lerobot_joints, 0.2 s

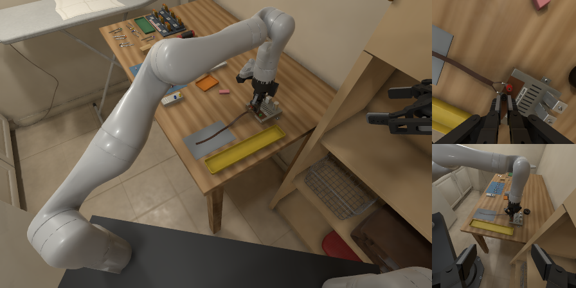R joints 21 -24 37 117 -36 64 81, 369 -267 362, 50 60 -62, 79 -61 5, 85. L joints 27 65 -29 33 27 86 68, 632 -50 58, 1 0 -100, 94 -35 1, 9. Camera 14 12 674, 56 9 -83, 16 -99 0
{"right_j1.pos": 20.7, "right_j2.pos": -23.9, "right_j3.pos": 36.8, "right_j4.pos": 117.0, "right_j5.pos": -36.5, "right_j6.pos": 63.5, "right_j7.pos": 81.4, "right_grip.pos": 100, "left_j1.pos": 26.6, "left_j2.pos": 64.8, "left_j3.pos": -29.4, "left_j4.pos": 33.1, "left_j5.pos": 26.8, "left_j6.pos": 85.5, "left_j7.pos": 68.1, "left_grip.pos": 10}

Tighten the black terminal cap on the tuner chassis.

{"right_j1.pos": 20.7, "right_j2.pos": -23.9, "right_j3.pos": 36.8, "right_j4.pos": 117.0, "right_j5.pos": -36.4, "right_j6.pos": 63.5, "right_j7.pos": 81.4, "right_grip.pos": 100, "left_j1.pos": 26.1, "left_j2.pos": 65.2, "left_j3.pos": -31.2, "left_j4.pos": 33.0, "left_j5.pos": 28.0, "left_j6.pos": 86.1, "left_j7.pos": 80.9, "left_grip.pos": 0}
